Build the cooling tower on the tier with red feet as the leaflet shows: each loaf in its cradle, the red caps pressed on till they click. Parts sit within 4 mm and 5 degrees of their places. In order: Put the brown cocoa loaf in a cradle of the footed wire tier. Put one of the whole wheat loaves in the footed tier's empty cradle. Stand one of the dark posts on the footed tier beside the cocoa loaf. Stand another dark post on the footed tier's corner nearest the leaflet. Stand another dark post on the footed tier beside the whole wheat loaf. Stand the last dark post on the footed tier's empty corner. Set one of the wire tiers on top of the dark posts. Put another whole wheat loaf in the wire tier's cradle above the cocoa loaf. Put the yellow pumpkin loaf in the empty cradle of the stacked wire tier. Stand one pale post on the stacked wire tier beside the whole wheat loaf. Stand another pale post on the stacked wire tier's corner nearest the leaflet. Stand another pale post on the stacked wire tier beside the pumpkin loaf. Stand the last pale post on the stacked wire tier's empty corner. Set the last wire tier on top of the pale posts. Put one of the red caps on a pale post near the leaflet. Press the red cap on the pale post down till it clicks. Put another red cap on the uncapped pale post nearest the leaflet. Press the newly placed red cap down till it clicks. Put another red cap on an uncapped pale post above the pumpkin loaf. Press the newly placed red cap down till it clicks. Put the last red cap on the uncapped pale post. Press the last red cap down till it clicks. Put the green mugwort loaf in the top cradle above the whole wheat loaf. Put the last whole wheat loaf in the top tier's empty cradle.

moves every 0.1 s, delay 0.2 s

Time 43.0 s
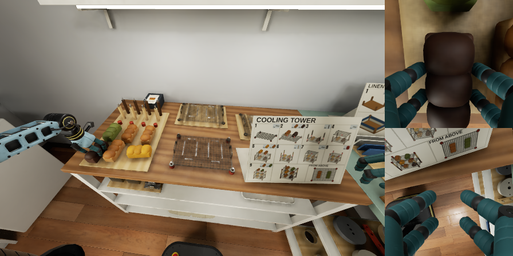C544 R627586293506598516595500469027t519478631i519521631m481521631r481479631e625568216 L377631349501599514599500490048t519532631i519468631m481468631r481532631e378555267 E506544

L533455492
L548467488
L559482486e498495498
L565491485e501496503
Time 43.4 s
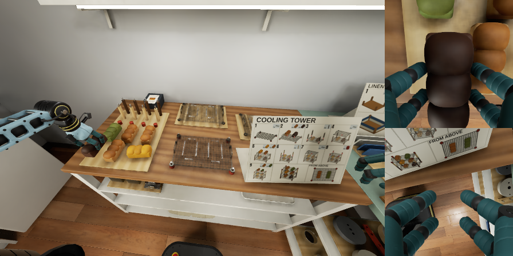C544 R627586293506598516595500469027t519478631i519521631m481521631r481479631e625568217 L387616347501599515599501490046t519531631i519469631m481469631r481531631e376553264 E506544

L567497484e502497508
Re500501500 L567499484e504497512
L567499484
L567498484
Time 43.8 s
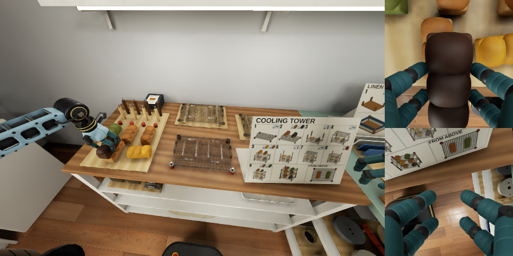C544 R627587293506598516595500469027t519478631i519521631m481521631r481479631e624569216 L409615342500599515599501490046t519531631i519469631m481469631r481531631e377553265 E506544

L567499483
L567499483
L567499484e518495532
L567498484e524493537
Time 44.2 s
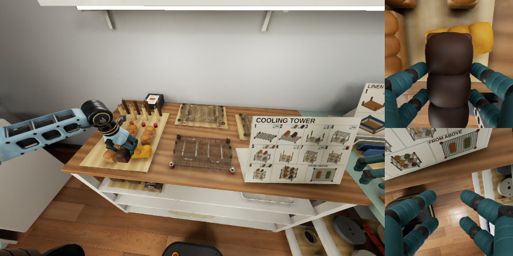C544 R627587293506598516595500469027t519478631i519521631m481521631r481479631e624569216 L432614337500599514599501490045t519531631i519469631m481469631r481531631e380552273 E506544

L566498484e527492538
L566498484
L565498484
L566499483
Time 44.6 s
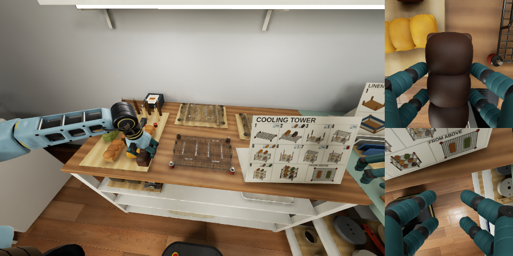C544 R627586293506598516595500469027t519478631i519521631m481521631r481479631e624568217 L455613332500599514599501490045t519531631i519469631m481469631r481531631e389549286 E506544

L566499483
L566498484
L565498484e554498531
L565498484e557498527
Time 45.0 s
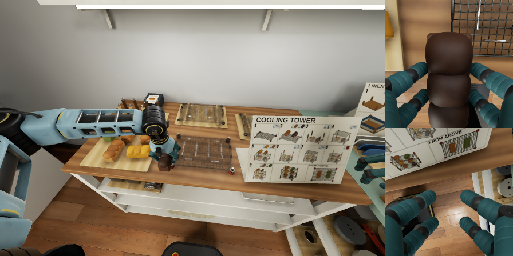C544 R627586293506598516595500469027t519478631i519521631m481521631r481479631e624568216 L478613327500599514599501490045t519531631i519469631m481469631r481531631e405548300 E506544

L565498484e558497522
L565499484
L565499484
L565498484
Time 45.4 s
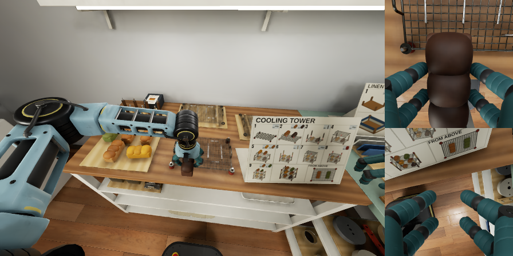C544 R627586293506598516595500469027t519478631i519521631m481521631r481479631e624569216 L501613321500599514599501490045t519531631i519469631m481469631r481531631e425548308 E506544

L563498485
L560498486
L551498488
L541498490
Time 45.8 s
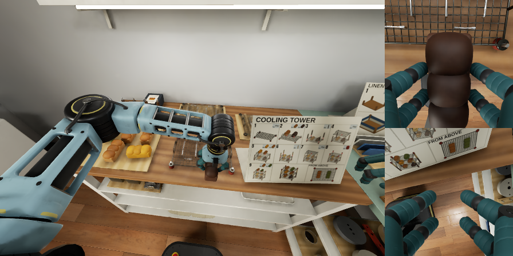C544 R627586293506598516595500469027t519478631i519521631m481521631r481479631e624568216 L523612316500599513599502490045t519531631i519469631m481469631r481531631e447548310 E506544

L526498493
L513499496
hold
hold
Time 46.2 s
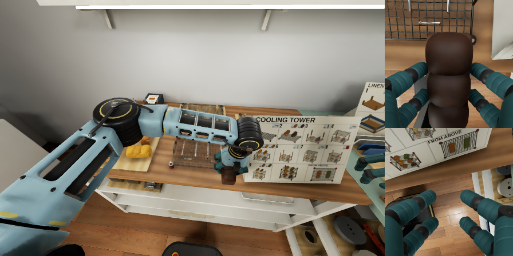C544 R626586293506598516595500469027t519478631i519521631m481521631r481479631e624568217 L535612314500599514599501490045t519531631i519469631m481470631r481531631e458549308 E506544

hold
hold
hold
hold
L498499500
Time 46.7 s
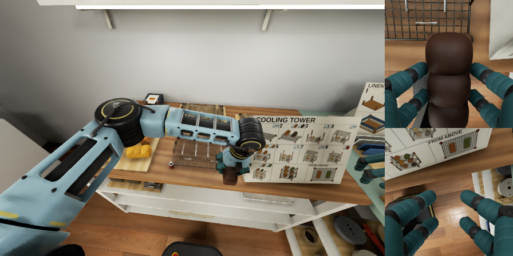C544 R626586293506598516595500469027t519478631i519521631m481521631r481479631e624568217 L535612314501599514599501490045t519531631i519469631m481470631r481531631e458549308 E506544

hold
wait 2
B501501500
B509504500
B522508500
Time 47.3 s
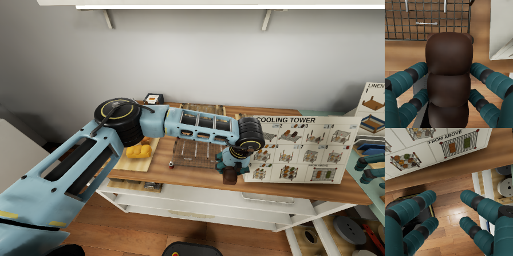C544 R626586293506598516595500469027t519478631i519521631m481521631r481479631e624568217 L535612314501599514599500490045t519531631i519469631m481470631r481531631e458549308 E506544

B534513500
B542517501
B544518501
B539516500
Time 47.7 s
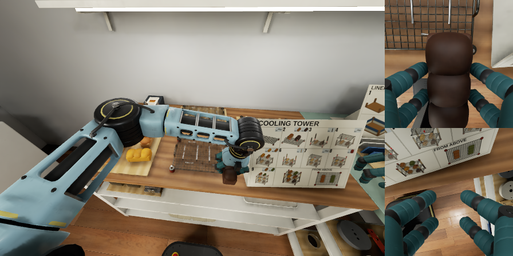C543 R626586293505598517595500469027t519478631i519521631m481521631r481479631e623568221 L535612315501599514599501490045t519531631i519469631m481470631r481531631e456549312 E506544

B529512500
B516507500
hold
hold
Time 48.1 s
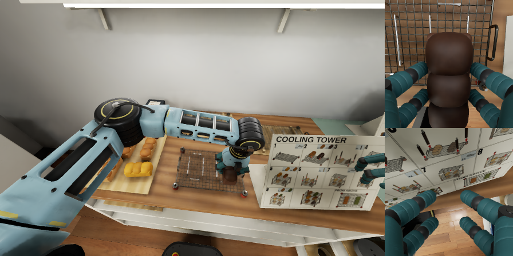C544 R627586292506599516595499469027t519478631i519521631m481521631r481479631e624569214 L535612313501599513599500490045t519531631i519469631m481470631r481531631e459549306 E506544

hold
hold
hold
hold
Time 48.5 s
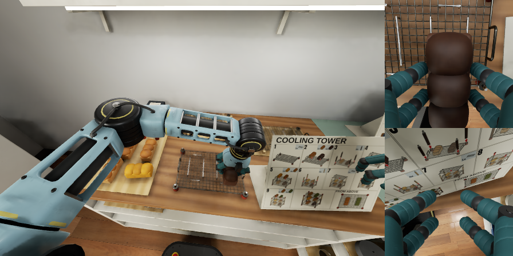C543 R626586293505598517595500469027t519478631i519521631m481521631r481479631e624569217 L535612314501599514599501490045t519531631i519469631m481470631r481531631e458549309 E506544

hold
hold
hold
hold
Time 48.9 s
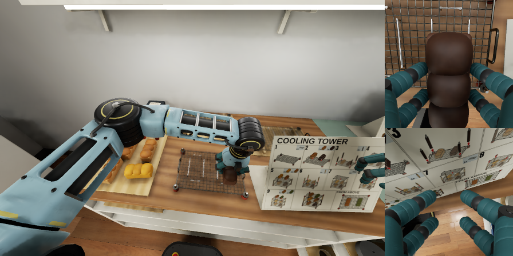C544 R626586293506598516595500469027t519478631i519521631m481521631r481479631e624569216 L535612314501599514599500490045t519531631i519469631m481470631r481531631e458549308 E506544

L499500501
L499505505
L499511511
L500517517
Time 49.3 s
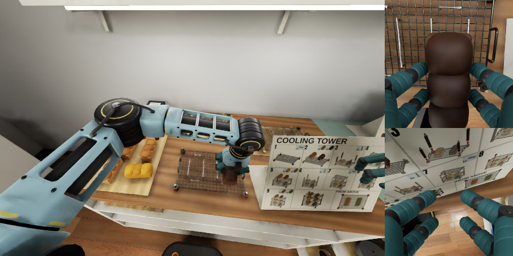C544 R626586293506598516595500469027t519478631i519521631m481521631r481479631e624568216 L535612314501599514599500490045t519531631i519469631m481470631r481531631e458550308 E506544

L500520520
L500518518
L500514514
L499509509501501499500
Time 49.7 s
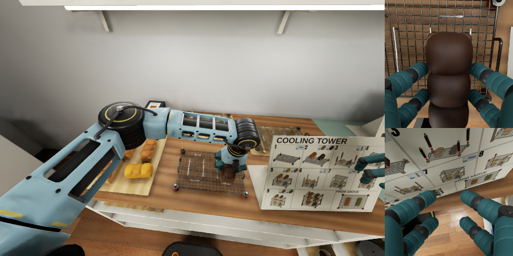C544 R626586293506598516595500469027t519478631i519521631m481521631r481479631e624568217 L535619320501599513599501490045t519531631i519469631m481470631r481531631e459553308 E506544

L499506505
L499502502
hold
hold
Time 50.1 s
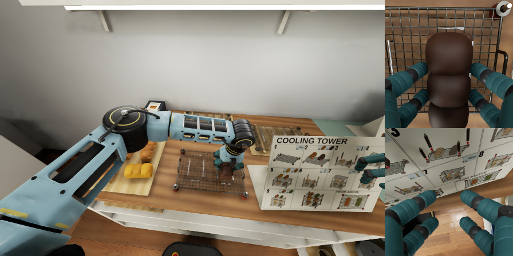C544 R626586293506598516595500469027t519478631i519521631m481521631r481479631e624569216 L536622324501599514599500489045t519531631i519469631m481470631r481531631e459555307 E506544

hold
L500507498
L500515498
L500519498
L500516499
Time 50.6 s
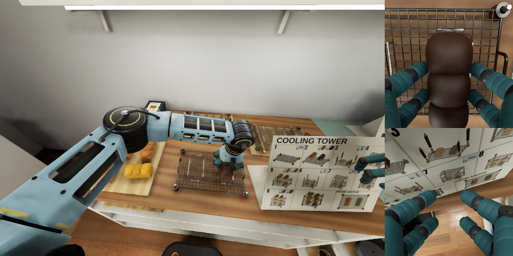C544 R626586293506598516595500469027t519478631i519521631m481521631r481479631e624568217 L536623324502599514599500489045t519531631i519469631m481470631r481531631e460556307 E506544

L499510499
L499506498
hold
hold
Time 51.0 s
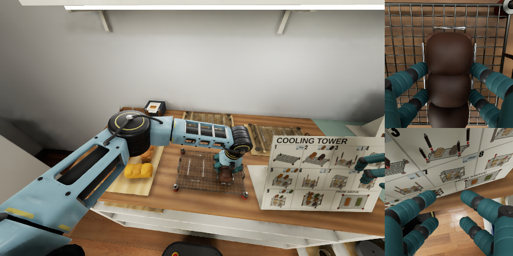C544 R626586293506598516595500469027t519478631i519521631m481521631r481479631e624568216 L536629324501599514599500489045t519531631i519469631m481470631r481531631e461558307 E506544

hold
L499500499t500499500i500502499m500502499r500498499
Li500501500m500501500r500499500
Lt500501500i500499500m500499500r500501500
L499500499t500503500i500497500m500497500r500503500
Lt500506500i500495500m500495500r500505500
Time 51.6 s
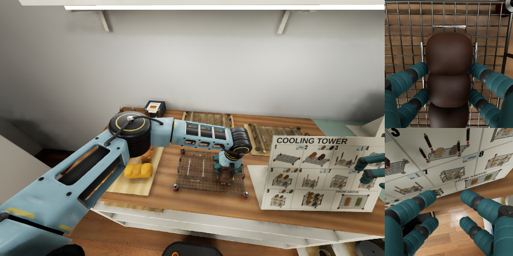C544 R626586293506598516595500469027t519478631i519521631m481521631r481479631e624568216 L536630323502599514599500489046t519531631i519469631m481469631r481531631e461558307 E506544

L499498499t500509500i500491500m500491500r500509500
L499486499t500506500
L497471500i500495500r500505500
L490456502t500501500m500498500
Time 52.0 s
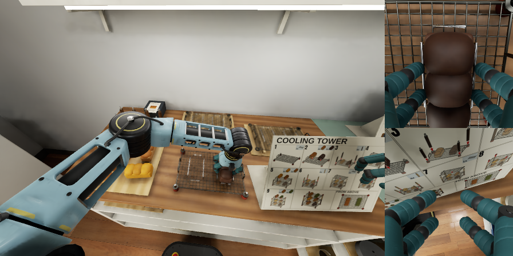C544 R626586293506598516595500469027t519478631i519521631m481521631r481479631e624568216 L536629323502599514599500489062t519539631i519462631m481462631r481538631e461558307 E506544

L479450505
L463458510501499500500
L448473515502499500500
L438489518502500500500
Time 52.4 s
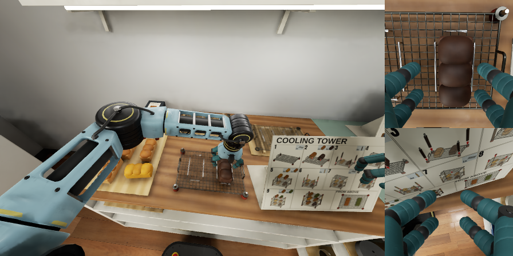C544 R626586293505598516595500469027t519478631i519521631m481521631r481479631e624569217 L530614325502599515599499489064t519540631i519460631m481460631r481540631e453550309 E506544

L435498519502500500500
L434502519502500501500
L434503518502500501500
L433503518502500501500
